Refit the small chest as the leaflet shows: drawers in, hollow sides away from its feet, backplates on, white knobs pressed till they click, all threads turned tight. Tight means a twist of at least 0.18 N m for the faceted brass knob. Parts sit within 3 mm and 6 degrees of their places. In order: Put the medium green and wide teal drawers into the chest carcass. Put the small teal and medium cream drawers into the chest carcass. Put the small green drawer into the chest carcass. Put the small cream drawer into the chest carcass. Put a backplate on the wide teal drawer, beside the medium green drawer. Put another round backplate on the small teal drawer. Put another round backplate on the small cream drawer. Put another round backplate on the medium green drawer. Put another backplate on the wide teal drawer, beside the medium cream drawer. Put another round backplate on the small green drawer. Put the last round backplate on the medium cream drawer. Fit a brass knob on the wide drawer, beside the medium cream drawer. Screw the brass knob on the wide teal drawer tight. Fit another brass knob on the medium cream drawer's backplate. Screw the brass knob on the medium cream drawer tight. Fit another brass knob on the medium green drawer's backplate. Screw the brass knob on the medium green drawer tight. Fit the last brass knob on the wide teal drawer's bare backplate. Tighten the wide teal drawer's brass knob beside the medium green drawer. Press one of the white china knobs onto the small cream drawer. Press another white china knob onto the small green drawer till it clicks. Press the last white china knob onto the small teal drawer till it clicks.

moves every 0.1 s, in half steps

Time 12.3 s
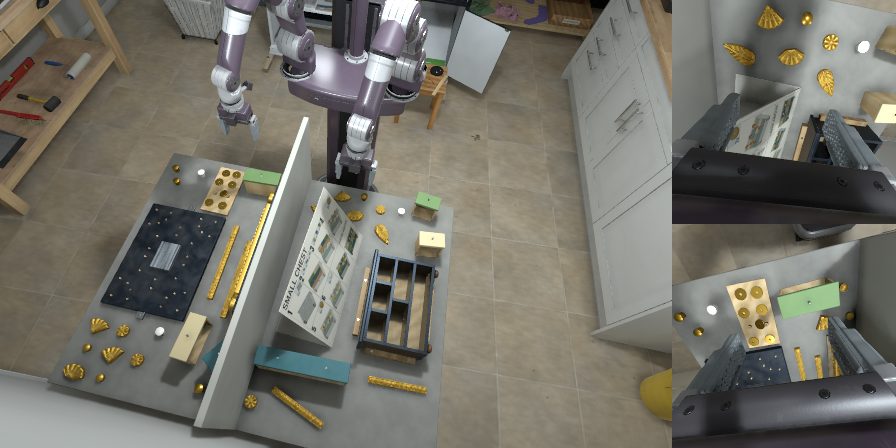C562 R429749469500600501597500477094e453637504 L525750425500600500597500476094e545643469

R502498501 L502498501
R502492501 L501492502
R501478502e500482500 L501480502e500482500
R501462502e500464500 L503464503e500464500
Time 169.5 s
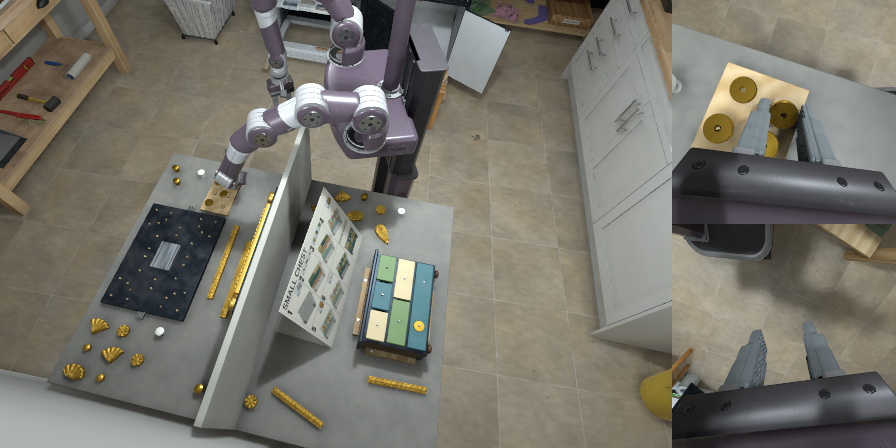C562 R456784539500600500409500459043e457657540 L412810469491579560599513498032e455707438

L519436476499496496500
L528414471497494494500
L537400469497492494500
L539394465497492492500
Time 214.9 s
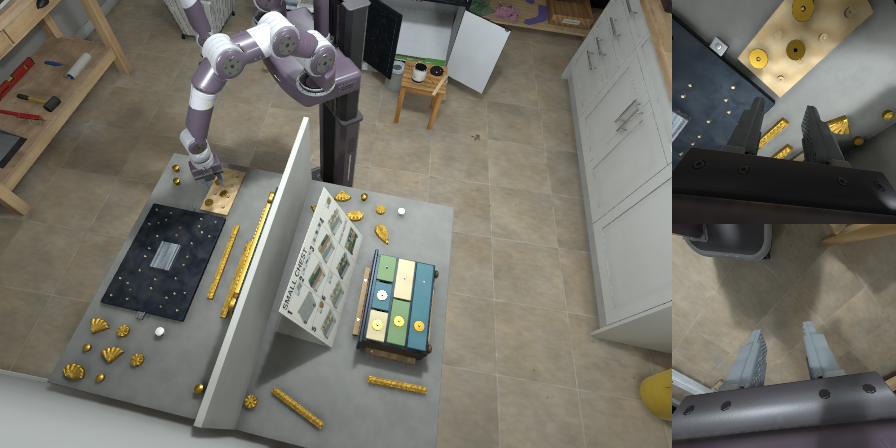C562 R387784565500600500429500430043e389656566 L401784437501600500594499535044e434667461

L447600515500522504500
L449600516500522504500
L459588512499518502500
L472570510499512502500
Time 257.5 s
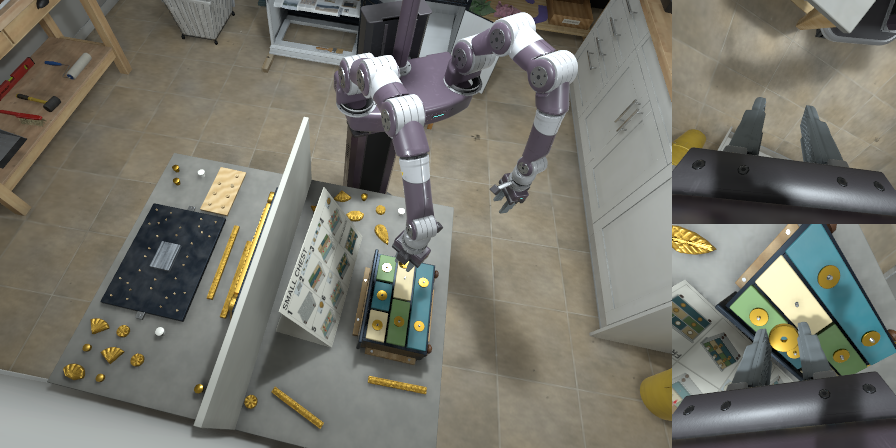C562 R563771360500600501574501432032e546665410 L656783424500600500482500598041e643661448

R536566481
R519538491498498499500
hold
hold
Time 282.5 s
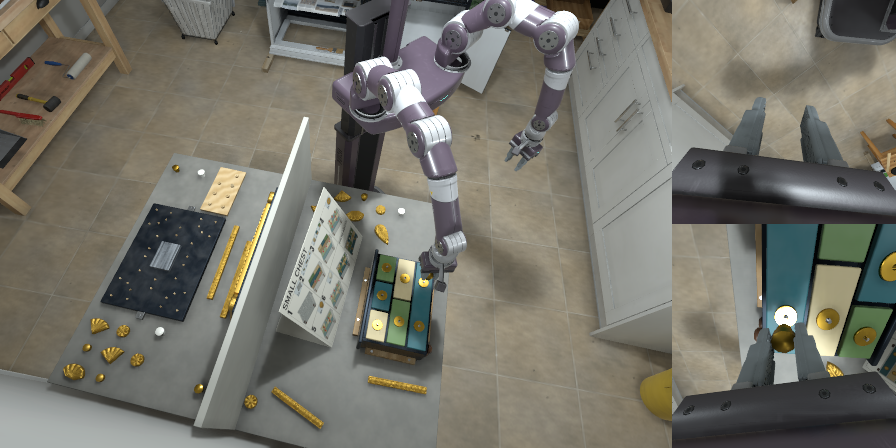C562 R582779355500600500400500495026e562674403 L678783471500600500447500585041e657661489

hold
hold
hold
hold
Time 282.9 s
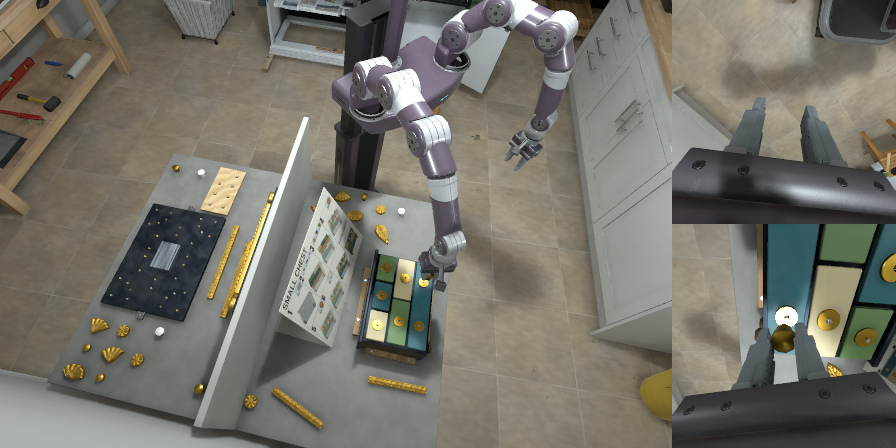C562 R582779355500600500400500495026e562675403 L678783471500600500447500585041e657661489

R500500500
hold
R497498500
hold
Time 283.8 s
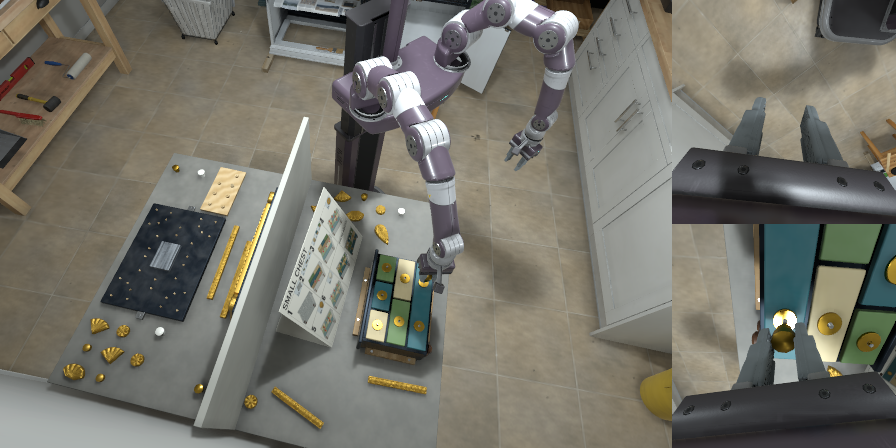C562 R581783355500600500400500495026e562678403 L678783471500600500447500585041e657661489

R499522502
R499512502
R498510503
R499508502
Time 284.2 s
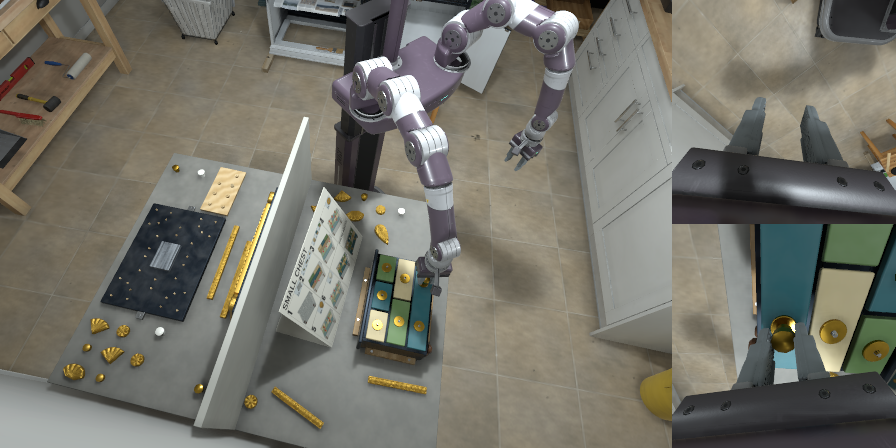C562 R581788355500600500400500495026e562682402 L678783471500600500447500585041e657661489

R500508503500508500500
R499506502500546500500
R499504502498588499500
R499504502501610498500
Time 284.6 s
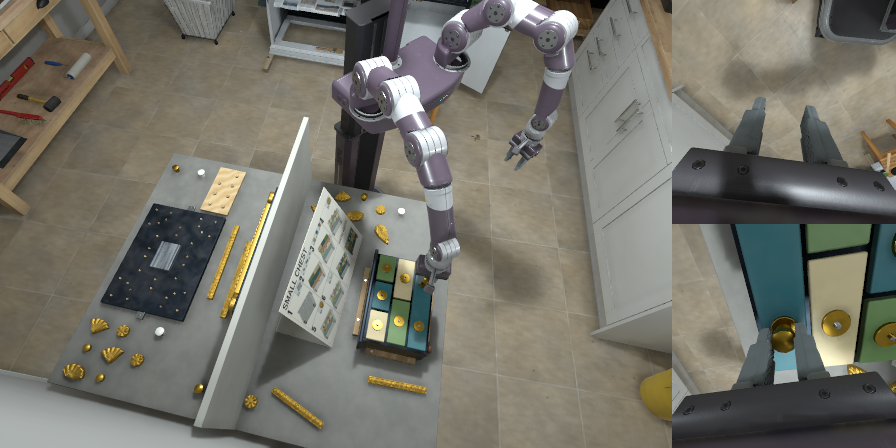C562 R581788355500600499403500526026e562683402 L678783471500600500447500585041e657661489

R498504503501614498500
R498504503501614498500
R498504503501614498500
R498504503500616497500
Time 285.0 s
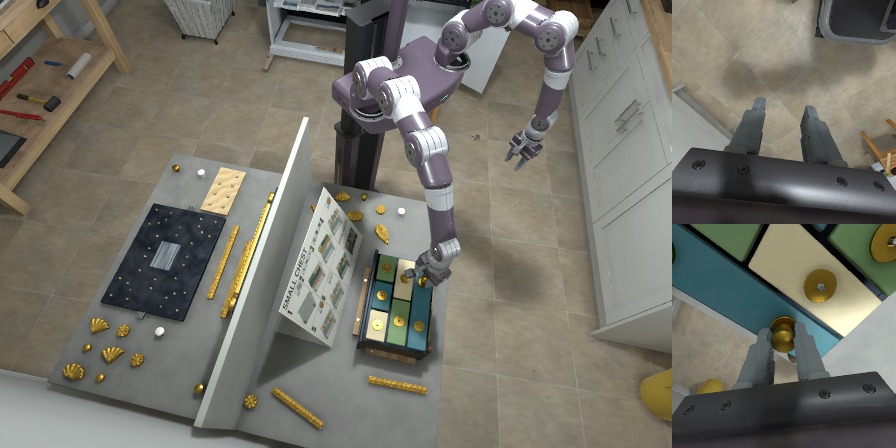C562 R581788355500600500452500588026e562683402 L678783471500600500447500585041e657661489

R498504503498616499500
R498504503500616500500
R498504503501614498500
R496504505501614498500
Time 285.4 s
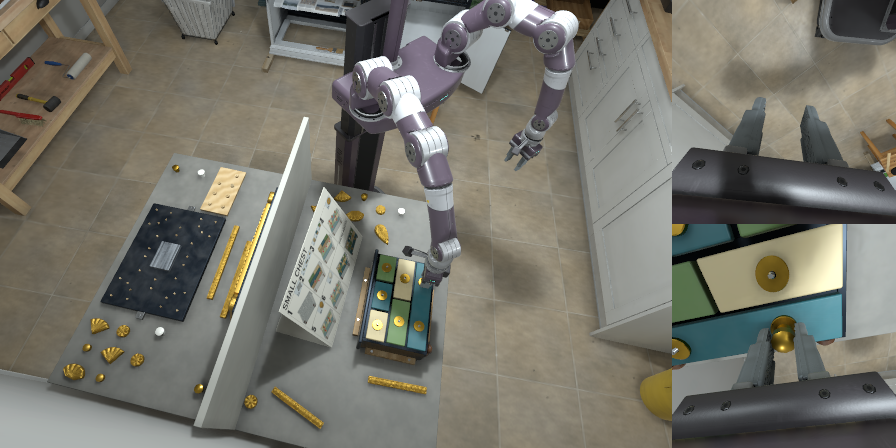C562 R581788355500600499533501594026e562683402 L678783471500600500447500585041e657661489

R496504505501616498500
R496504505501616498500
R498504506501616498500
R498504506501614498500
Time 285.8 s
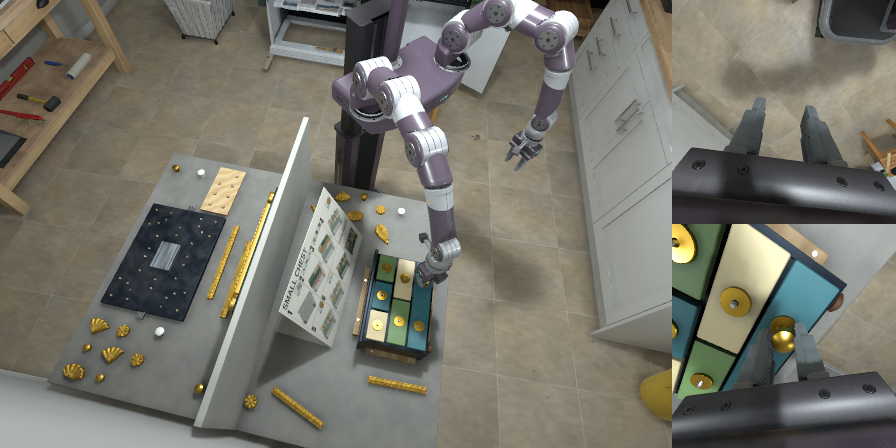C562 R581788355499600499592501540026e562683402 L678783471500600500447500585041e657661489

R498504506501614498500
R498504506501614498500
R498504506501616498500
R498504506500616497500
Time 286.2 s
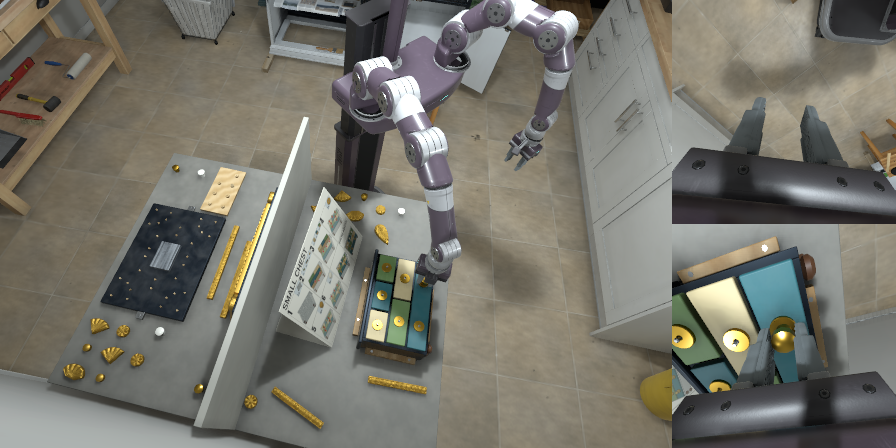C562 R581788355499600500592501460026e562683402 L678783471500600500447500585041e657661489

R499504504500614497500
R499504504501614498500
R499502504501616498500
R499502504500616497500
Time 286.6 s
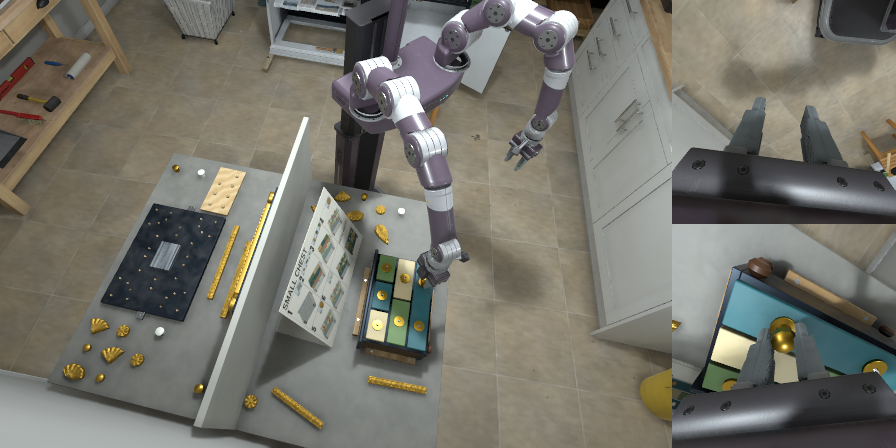C562 R581788355499600500533501406026e562683402 L678783471500600500447500585041e657661489

R499502504500614497500
R499502504500616497500
R499502504501616498500
R499502504501616498500
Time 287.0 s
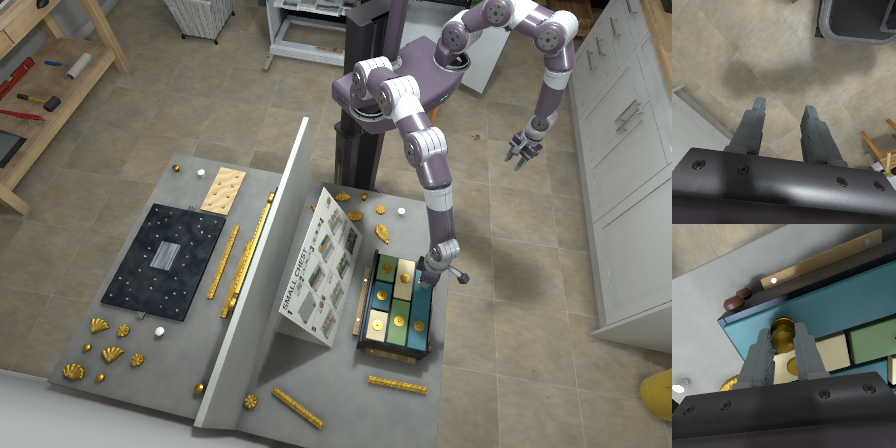C562 R581788355500600500453500412026e562683402 L678783471500600500447500585041e657661489

R500502503501608498500
R500502503500568500500
R500502503500528500500
hold
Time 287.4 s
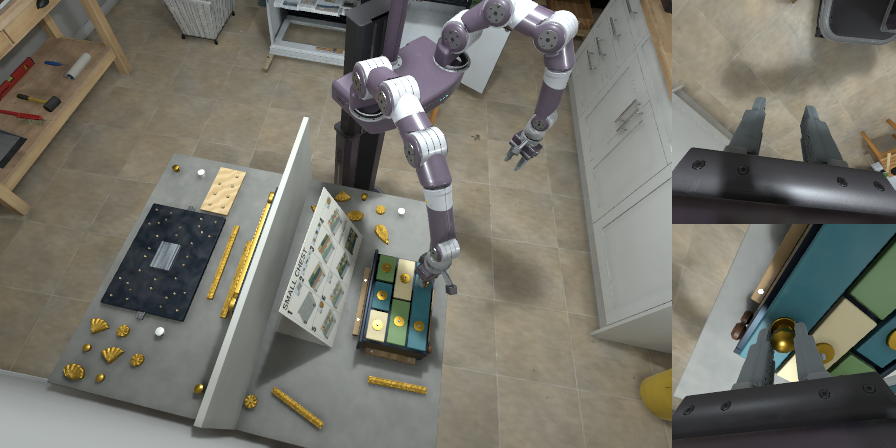C562 R581789355500600500416500446026e562683402 L678783471500600500447500585041e657661489

hold
R500502503500500500510
hold
hold
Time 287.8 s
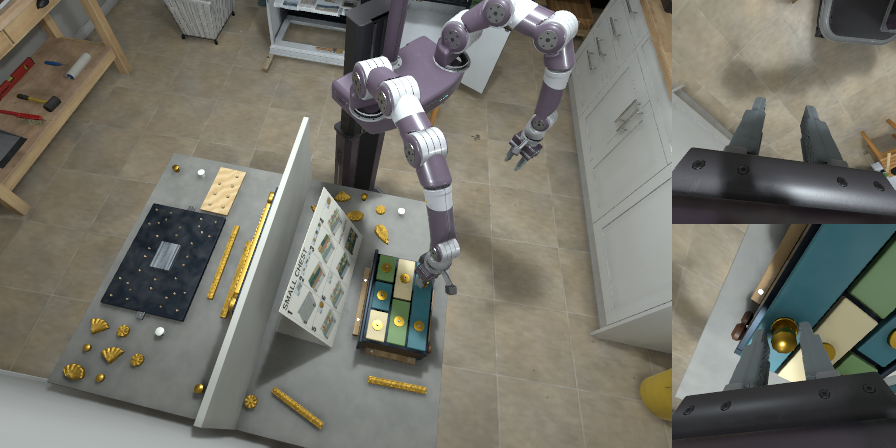C562 R581789355500600500416500446036e562684402 L678783471500600500447500585041e657661489

hold
R498498503500498500500
R498494503498484499500
R498492503498464499500
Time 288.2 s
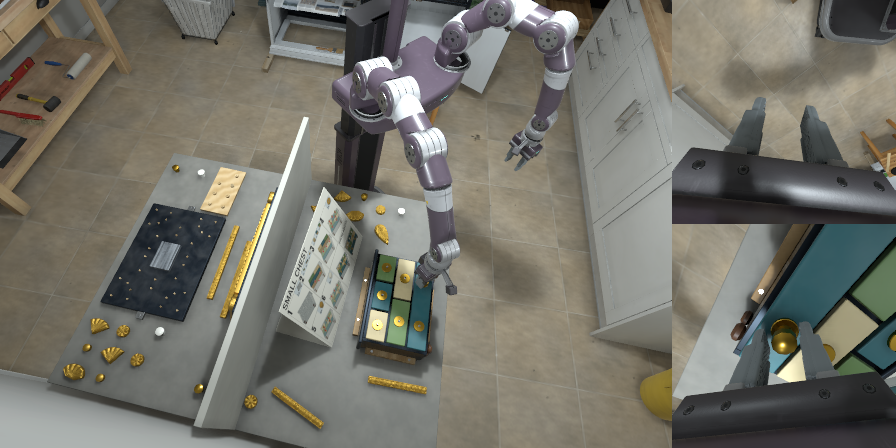C562 R581789355500600500418500443036e562683402 L678783471500600500447500585041e657661489

R498494503500434500500
R499496502500408500500
R499498502500394500500
R499498502499390502500
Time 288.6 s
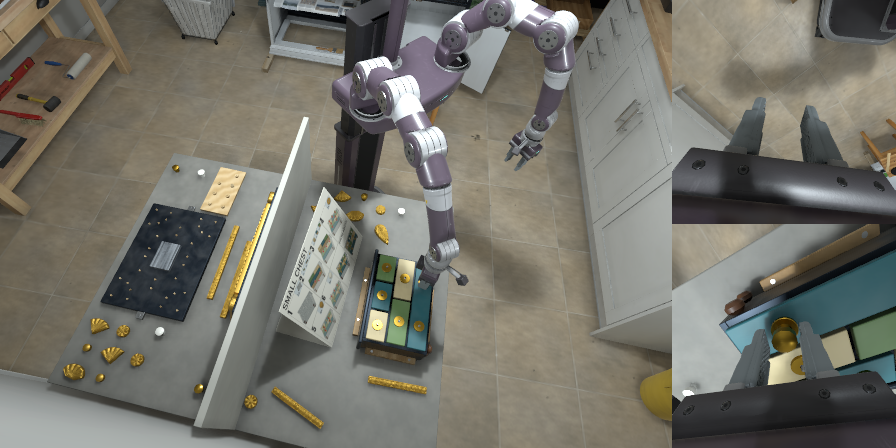C562 R581788355501600500465501406036e562683402 L678783471500600500447500585041e657661489

R499498502499392502500
R500496503500392500500
R500498503500392500500
R499498502499390502500
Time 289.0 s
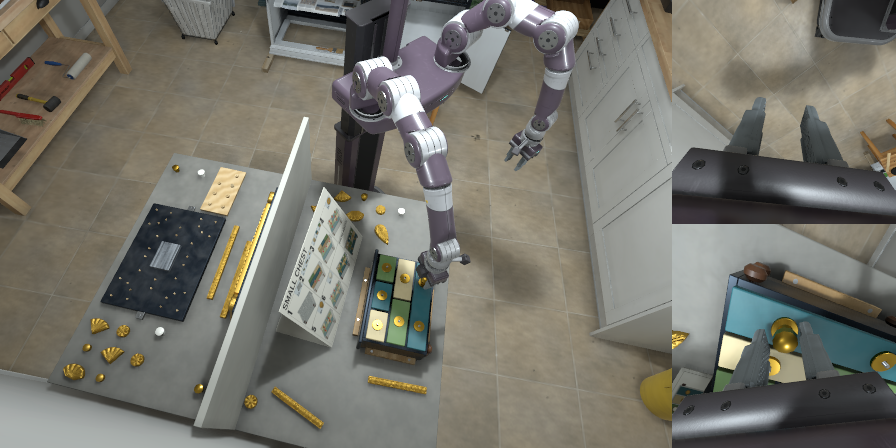C562 R581788355500600501542500409036e562683402 L678783471500600500447500585041e657661489

R499498502499392502500
R499498502500392500500
R498498503500392500500
R498498503499390502500
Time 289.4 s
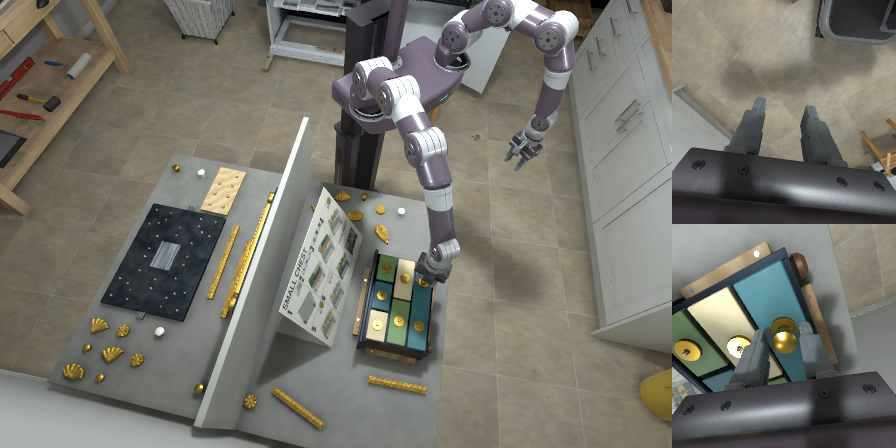C562 R581788355500600500594500465036e562683402 L678783471500600500447500585041e657661489

R500498503499392502500
R500498503500392500500
R499498502500392500500
R499498502499392502500
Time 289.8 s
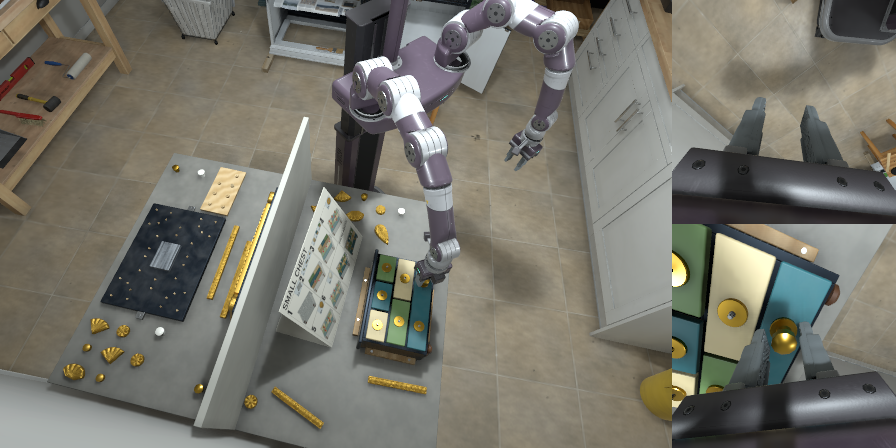C562 R581788355500600500591500542036e562683402 L678783471500600500447500585041e657661489

R499498502499390502500
R499498502499390502500
R499496502499392502500
R500496503499392502500
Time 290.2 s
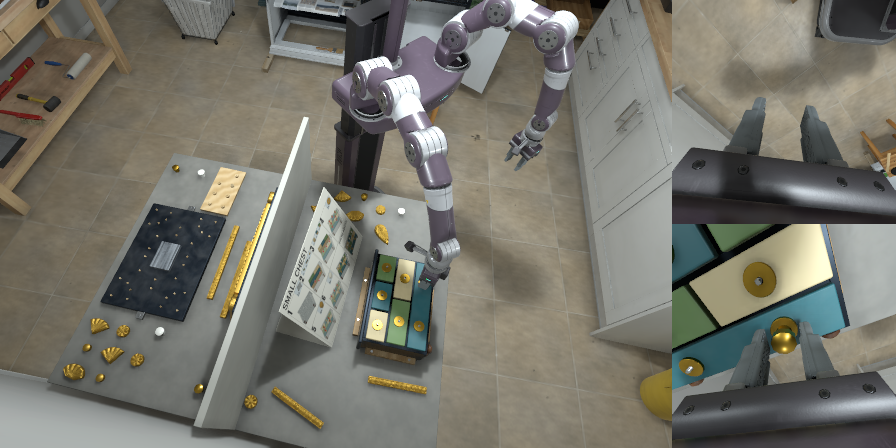C562 R581788355500600500534501594036e562683402 L678783471500600500447500585041e657661489

R500498503499392502500
R498498503500392500500
R498498503500392500500
R499498502499392502500
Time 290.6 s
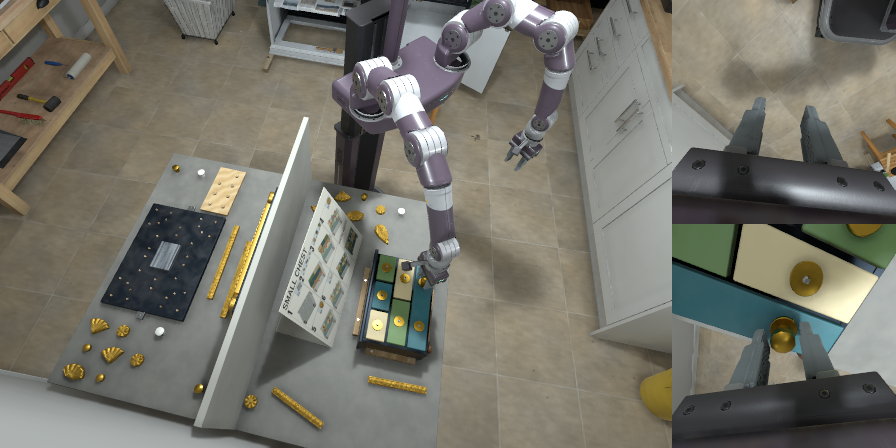C562 R581788355500600500458500591036e562682402 L678783471500600500447500585041e657661489

R499498502499390502500
R500498503499390502500
R500498503500392500500
R499498502500400500500
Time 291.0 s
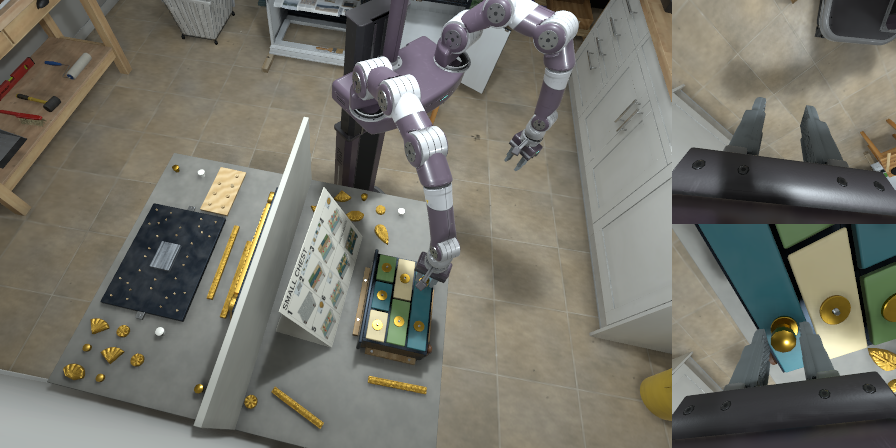C562 R581788355500600500406500534036e562683402 L678783471500600500447500585041e657661489

R499498502500436500500
R499498502499474502500
hold
hold
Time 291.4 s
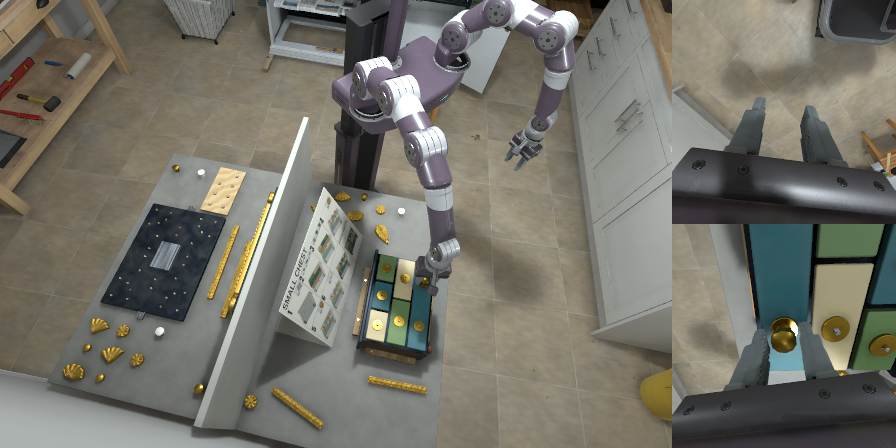C562 R581788355500600500400500505036e562683402 L678783471500600500447500585041e657661489

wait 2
R498498503
hold
R498496503
hold
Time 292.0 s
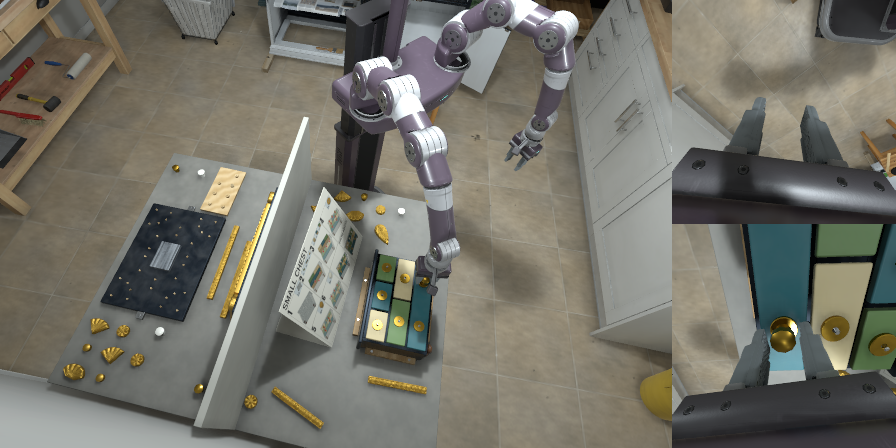C562 R581788355500600500400500505036e562682402 L678783471500600500447500585041e657661489

hold
hold
R500498503500500500464
hold
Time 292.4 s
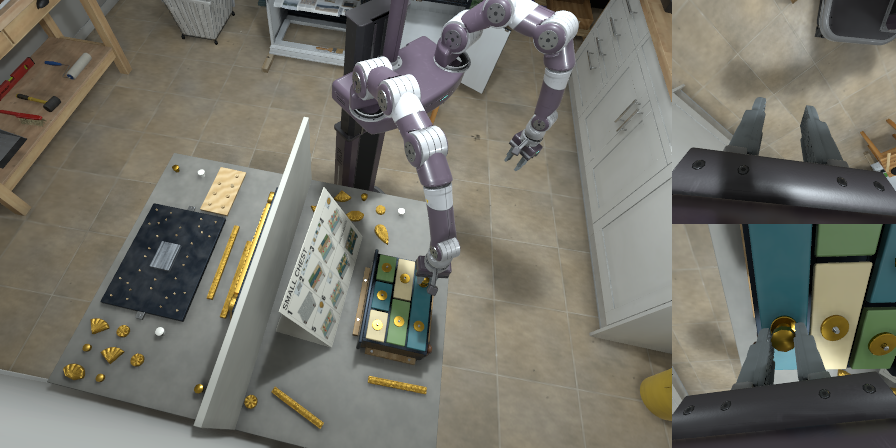C562 R581788355500600500400500505026e562682402 L678783471500600500447500585041e657661489

hold
hold
R499498502500508497500
R499500502500524497500
R499500502500552500500
